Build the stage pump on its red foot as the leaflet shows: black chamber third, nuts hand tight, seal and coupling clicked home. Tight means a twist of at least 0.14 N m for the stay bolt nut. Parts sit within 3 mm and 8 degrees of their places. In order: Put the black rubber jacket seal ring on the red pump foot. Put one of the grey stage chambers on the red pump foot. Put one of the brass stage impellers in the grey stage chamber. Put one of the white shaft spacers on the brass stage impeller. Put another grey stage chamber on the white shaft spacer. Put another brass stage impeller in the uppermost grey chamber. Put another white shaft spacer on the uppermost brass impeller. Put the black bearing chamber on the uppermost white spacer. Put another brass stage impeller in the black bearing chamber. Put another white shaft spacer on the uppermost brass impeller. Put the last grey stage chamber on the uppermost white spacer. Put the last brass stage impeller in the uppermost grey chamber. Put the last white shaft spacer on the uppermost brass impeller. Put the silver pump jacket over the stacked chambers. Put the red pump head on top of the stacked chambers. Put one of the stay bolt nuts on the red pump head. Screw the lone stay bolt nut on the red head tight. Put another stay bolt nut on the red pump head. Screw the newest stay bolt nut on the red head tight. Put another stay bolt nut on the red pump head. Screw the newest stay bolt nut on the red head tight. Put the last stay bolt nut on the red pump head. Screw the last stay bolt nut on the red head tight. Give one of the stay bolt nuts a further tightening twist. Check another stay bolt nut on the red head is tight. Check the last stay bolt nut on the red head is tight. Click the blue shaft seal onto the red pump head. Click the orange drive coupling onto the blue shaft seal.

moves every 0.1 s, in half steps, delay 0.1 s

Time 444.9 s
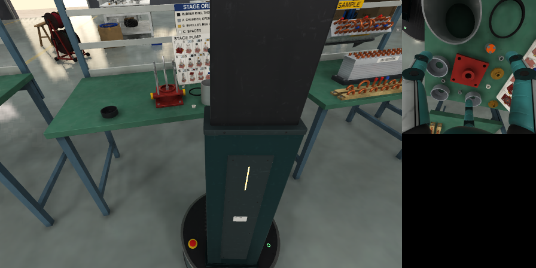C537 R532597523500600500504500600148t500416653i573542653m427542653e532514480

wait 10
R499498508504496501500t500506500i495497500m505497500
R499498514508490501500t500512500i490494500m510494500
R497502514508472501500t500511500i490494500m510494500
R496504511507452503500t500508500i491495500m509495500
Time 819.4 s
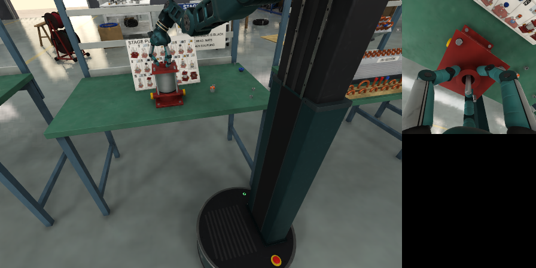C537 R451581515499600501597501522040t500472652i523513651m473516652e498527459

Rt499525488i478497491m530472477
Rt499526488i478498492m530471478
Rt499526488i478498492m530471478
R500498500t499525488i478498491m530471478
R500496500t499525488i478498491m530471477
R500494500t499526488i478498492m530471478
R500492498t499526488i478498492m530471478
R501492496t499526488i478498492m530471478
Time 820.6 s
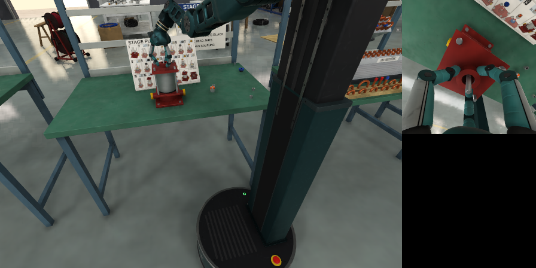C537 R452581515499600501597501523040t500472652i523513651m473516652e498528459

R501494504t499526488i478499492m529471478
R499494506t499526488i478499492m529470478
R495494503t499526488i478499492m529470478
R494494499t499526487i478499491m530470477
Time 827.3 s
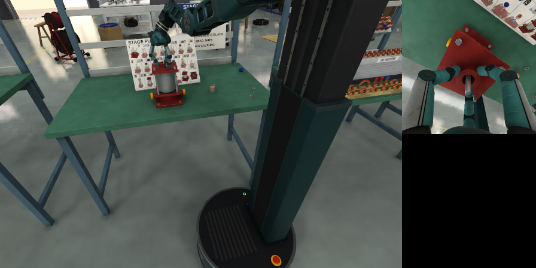C537 R452581515499600501597501522040t500472652i523513651m473516652e498527459

R500500500500488500500t499526488i476503492m528469479
R500500498500488500500t499526488i476503492m528469479
Rt499526488i476503492m528469479
Rt499526488i476503492m528469479
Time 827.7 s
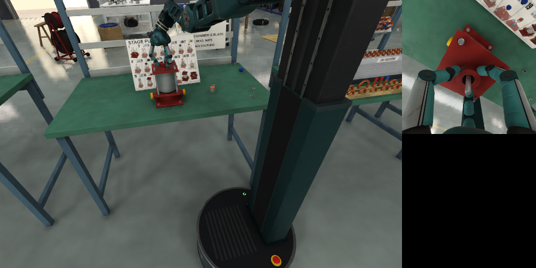C537 R451581515499600501596501528040t500472652i523513651m473516652e498524460

Rt499526488i476503492m528469479
Rt499526488i476503492m528469479
R500500498500496500500t499526488i476503492m528469479
Rt499526488i476503492m528469479
Rt499526488i476503492m528469479
R500504500t499513495i489499497m518485492
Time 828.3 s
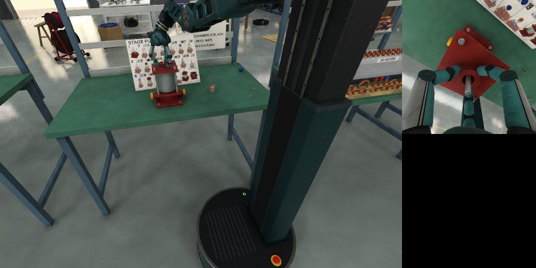C537 R451581515499600501596501528040t500472652i523513651m473516652e498524460

Rt500501500i499500500m501500500
Rt500499500i501500500m499500500
Rt500499500i501501500
Rt500498500i502501500m499500500
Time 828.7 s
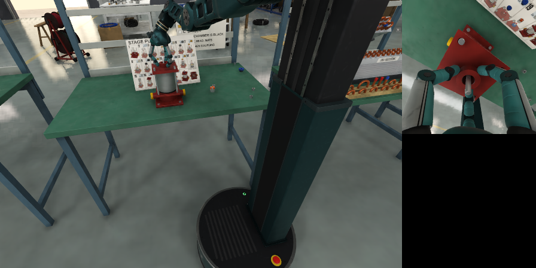C537 R451581515499600501596501529045t500470652i524514651m470517652e498523460

Rt500498500i502501500m499501500
Rt500496500i503502500m497502500
R500500500t500497500m496502500
R500500500t500499500
hold
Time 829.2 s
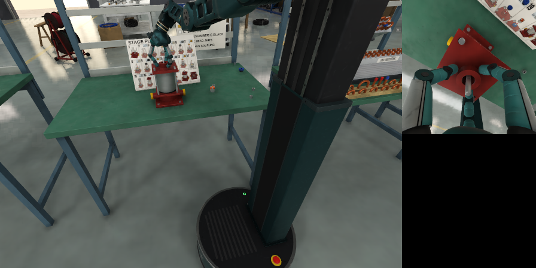C537 R451581515499600501596501529051t500466652i527516651m469518652e498523460

R500492500
R500480500
R500458500t500499500i502501500m500500501
R500438500t500498500i503502501m502499501
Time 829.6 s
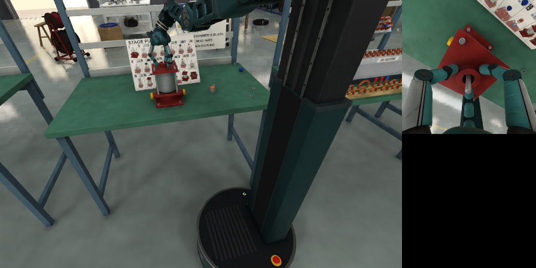C537 R451580515499600501596501529053t500466652i528516652m467519652e498523460

R500434500t500498500
R500448498
R502470498t500499500
R500488500
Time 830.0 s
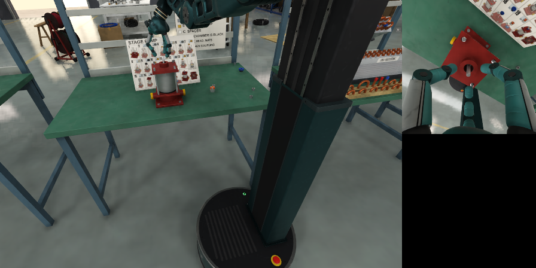C537 R451567515498600501596501529055t500464652i530518652m469518653e497521461

R500496500
hold
hold
R515492499t500505500i495497500m505497500
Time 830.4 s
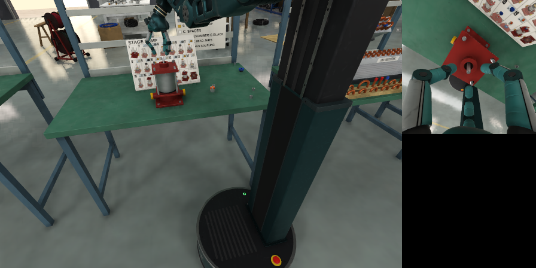C537 R452566515499600501596501529055t500464652i531518652m469518653e497520461

R533488496498498502500t500511500i490494500m510494500
R567496492495496505500t500512500i490494500m510494500
R596510490495498505500t500504499i495497498m505497498
R612536489497502504500t500512496i485491493m516491493
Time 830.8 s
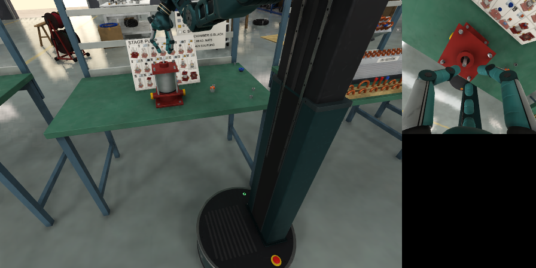C537 R458564514497600499595503531036t500474652i523513653m477513653e502525461

R612560489498504502500t500501500i498499500m502499500
R604580487498508500500t500508497i490494496m510494496
R594590487498510498500t500497502i506503503m495503503
R584600487499510496500
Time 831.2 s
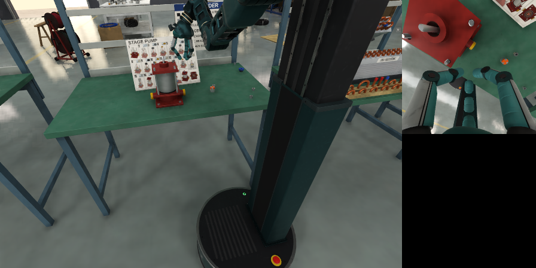C537 R482576511495600498596506527019t500480650i514508650m485509650e516542457

R580606487501510496500
R574610484501510496500
R570608483501510496500
R566604484503510496500
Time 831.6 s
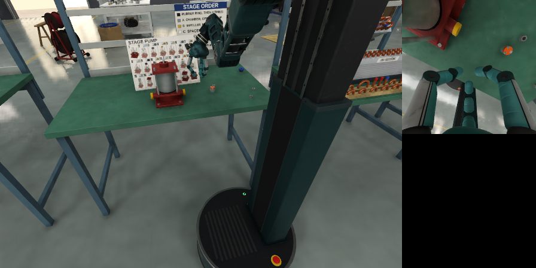C537 R499598508497600499598503520028t500478652i519511652m481511652e526555449

R560596487503510496500
R545572490503508496500
R528544493
R513520496
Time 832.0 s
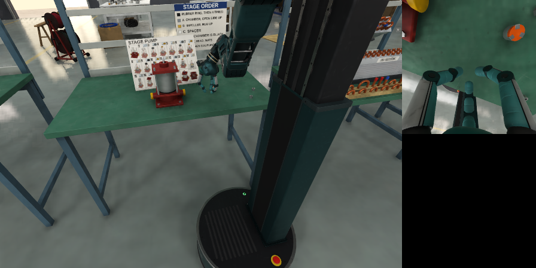C537 R511617505499600500599501514028t500478652i520511652m481511652e531561442

hold
hold
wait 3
R500500502
hold
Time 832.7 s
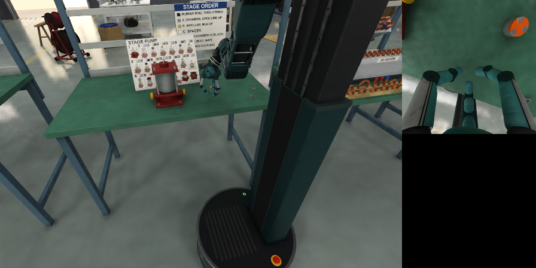C537 R513620505499600500599501513028t500478652i520511652m481511652e532562441

hold
hold
B500500496
B500500486
B500500470
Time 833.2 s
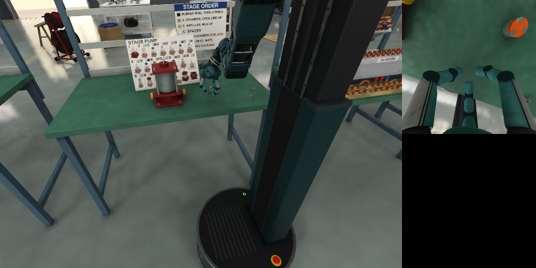C537 R513620505499600500599501513028t500478652i520511652m481511652e532562441

B500500455
R502500500500502500500 B500500443
B500500434
R502500500 B500500428
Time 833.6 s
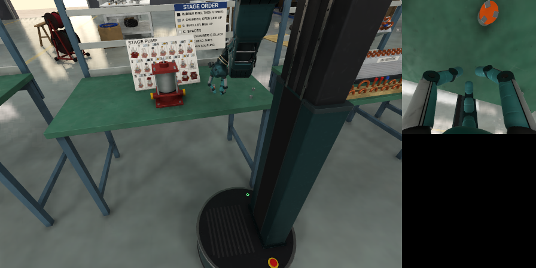C537 R526620509500600500600500501028t500478652i520511652m481511652e538562443

B500500426
B500500428
B500500434
B500500442
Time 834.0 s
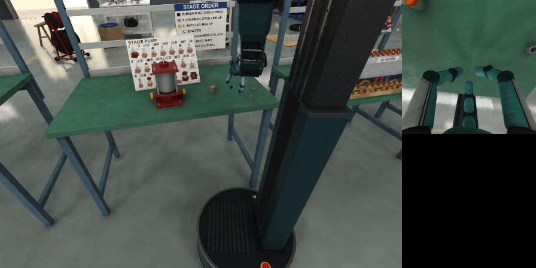C537 R552620512500600500598500479028t500478652i520511652m481511652e549562445

B500500455
R498500500 B500500469
B500500485
R496500499
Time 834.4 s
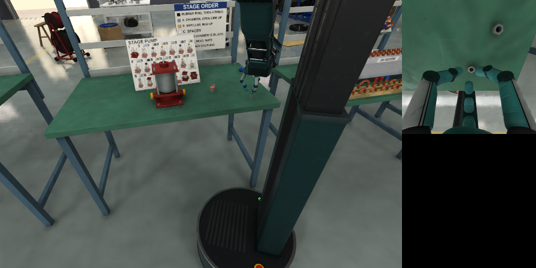C537 R569620511500600501594501466028t500478652i520511652m481511652e557562445

hold
hold
hold
hold
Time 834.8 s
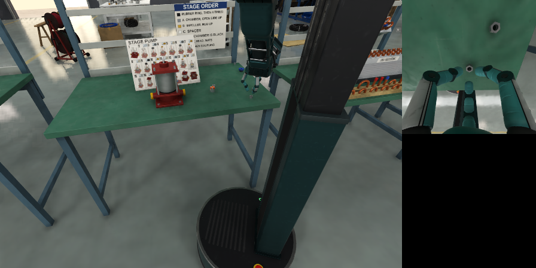C537 R569620511500600501594500465028t500478652i520511652m481511652e557562445

R500504500500510500500
R500508500500524500500
R500514498500540500500
R502518498500550500500
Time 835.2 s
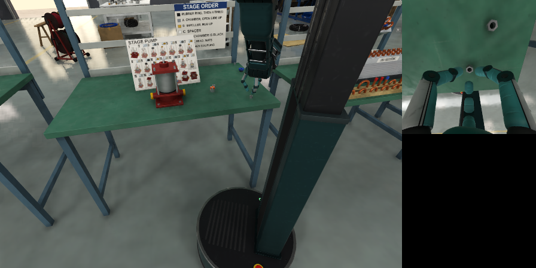C537 R569621511500600500589500455028t500478652i520511652m481511652e556563444

R502518498500554500500
R500516498500548500500
R498520498500532500500
R500524500500514500500
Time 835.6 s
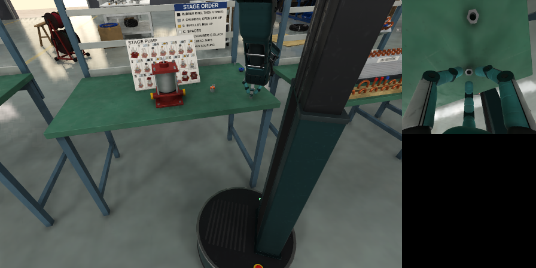C537 R570625510499600500567500426028t500478652i520511652m481511652e553568438

R500524500
R500518500
R500510500
hold
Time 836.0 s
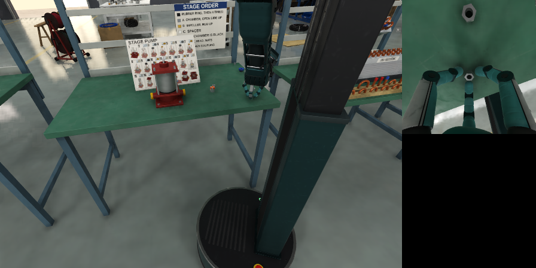C537 R570629510499600500565500424028t500478652i520511652m481511652e553568437

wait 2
Rm499501501
Rt500504500i497498500m503498500
hold
R500502500t500505500i497498500m504498500
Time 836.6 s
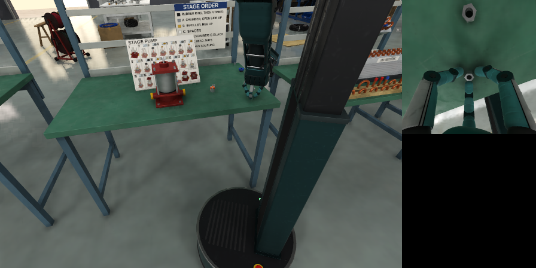C537 R570629510500600500565500424025t500480652i518511652m482510652e553568438

Rt500504500i497498500m504498500
Rt500504500i497498500m504498500
Rt500504500i497498500m504498500
Rt500504500i496498500m504498500
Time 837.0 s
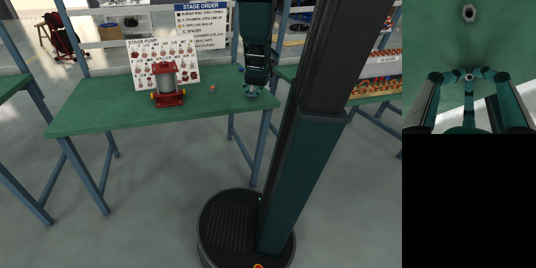C537 R570629510500600500565500424015t500485652i515508652m486508652e553568438

Rt500501500i499500500m501500500
Rt500504498i495497497m506497497
Rt500508496i490494494m511494494
Rt500511494i487492492m514492492
Ri488493493
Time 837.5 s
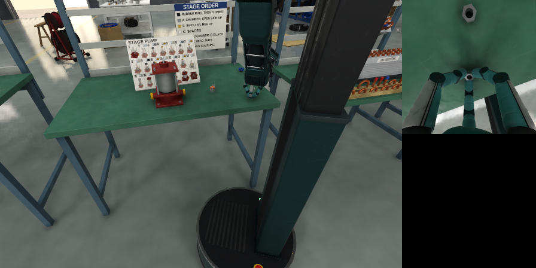C537 R570629510500600500565500424012t500486652i513508652m487507652e553568438

hold
Rm512493493
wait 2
R500488500
R500474500
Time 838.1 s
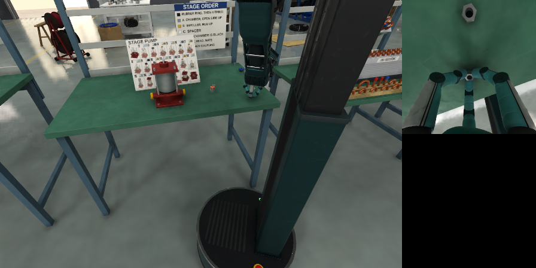C537 R570629510500600500565500424012t500487652i513508651m488507652e553568438

R500464500
R500464500
R500476500
hold
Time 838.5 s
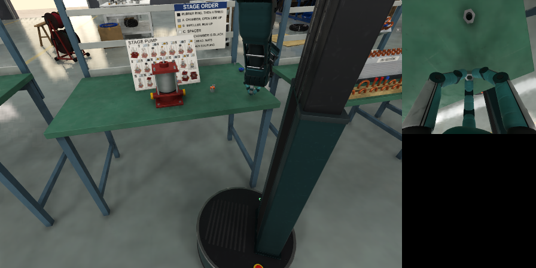C537 R570623510500600500565500424012t500487652i513508651m488507652e553568437

hold
hold
R500496500
R500486500e500488498
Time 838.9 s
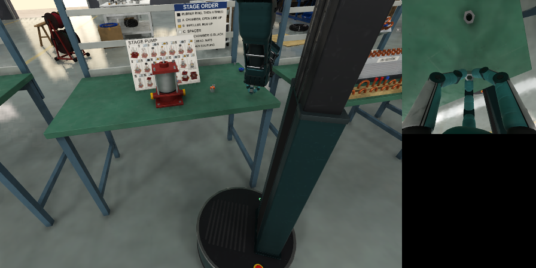C537 R570622510500600500565500424012t500487652i513508651m488507652e553568437

R500472500e500472498
R500458500e500460498
R500448500e500458500
R500452500e500460500
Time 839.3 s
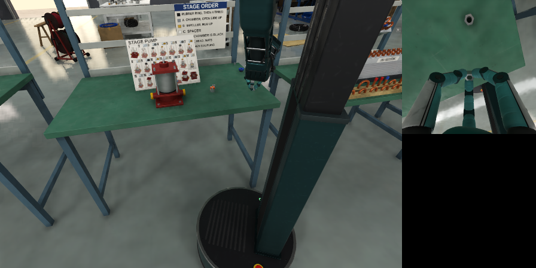C537 R570615510500600500565500424012t500487652i513508651m488507652e553563437

R500458500e500460498
R500460500e500460498
R500460500e500460498
R500460500e500460498
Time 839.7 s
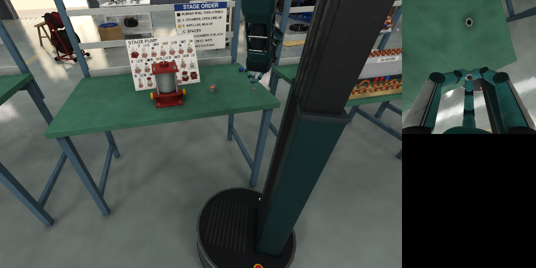C537 R570606510500600500565500424012t500487652i513508651m488507652e553555438

R500460500e498460498
R500462500e498460498
R500462500e498460498
R500460500e498460498
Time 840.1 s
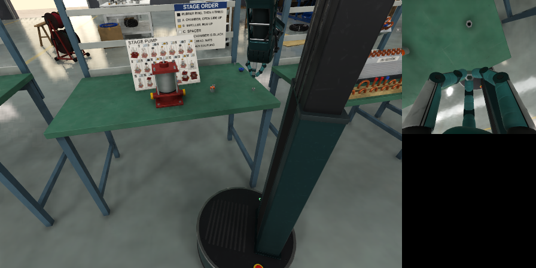C537 R570597510500600500565500424012t500487652i513508651m488507652e553546438

R500462500e498460498
R500470500e498460498
R500484500e498472498
hold
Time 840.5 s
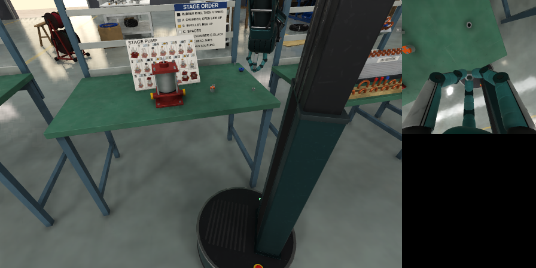C537 R570590510500600500565500424012t500487652i513508651m488507652e553538438

hold
hold
hold
R486496497500494500500
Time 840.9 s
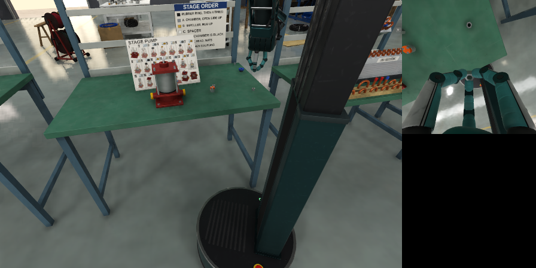C537 R570590510500600500565500424012t500487652i513508651m488507652e553536437

R470492498500488500500
R442486497500476500500
R417480496500464500500
R393476494498454500500
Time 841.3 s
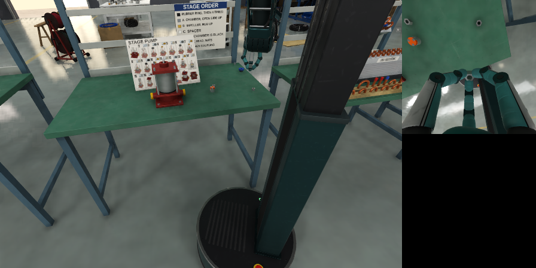C537 R561588510500600500574500433012t500487652i513508651m488507652e550537437

R381472494498448500500
R375472493500444502500
R375472493500444502500
R375472493498446502500
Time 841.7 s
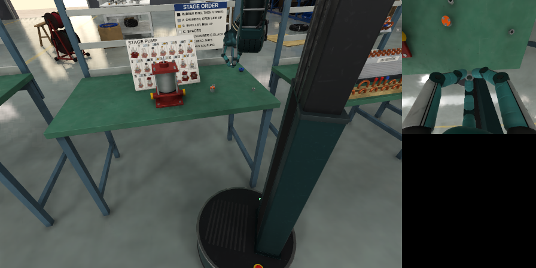C537 R536583509500600500594500466012t500487652i513508651m488507652e542538439

R375470493498446502500
R377472493498446502500
R375474494500446502500
R375474493500446502500
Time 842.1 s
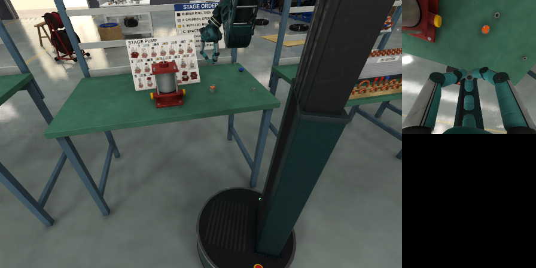C537 R510577508500600499600500505012t500487652i513508651m488507652e532535444

R376476491500444502500
R376480491500442502500
R379484491500440502500
R396494492500442502500
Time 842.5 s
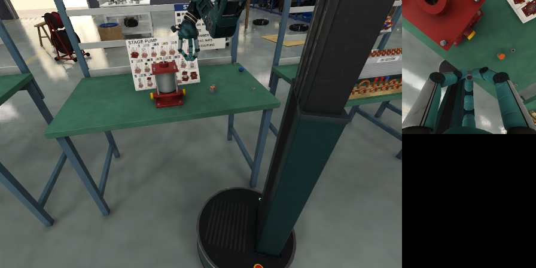C537 R483572506500600499589500545012t500487652i513508651m488507652e519528452

R414506492502446502500
R444514493502460502500
R471516494502478500500
R490510498502490500500
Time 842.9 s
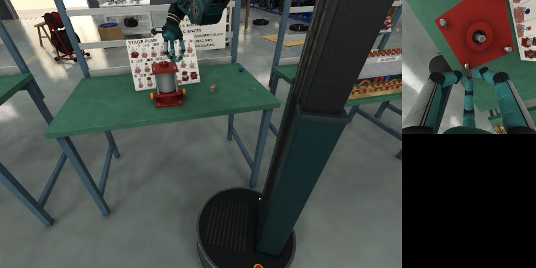C537 R467574505500600500569500573012t500487652i513508651m488507652e507518458

hold
R500500500500500502500
hold
R500500500
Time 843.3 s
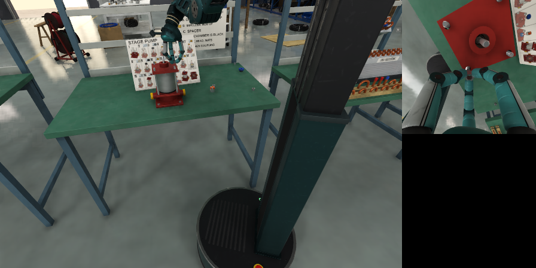C537 R467575505500600500567500575012t500487652i513508651m488507652e506517458

R500500500
R499508496
R498516491
R499520494
R500518498
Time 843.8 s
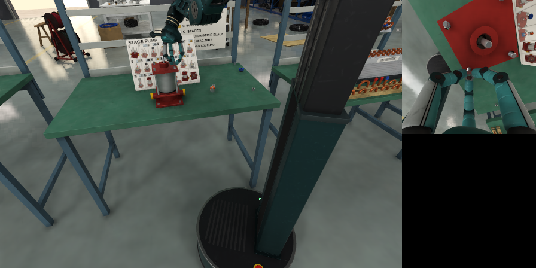C537 R466577504499600500567501575012t500487652i513508651m488507652e506517457

R500516500
R500512500
hold
hold
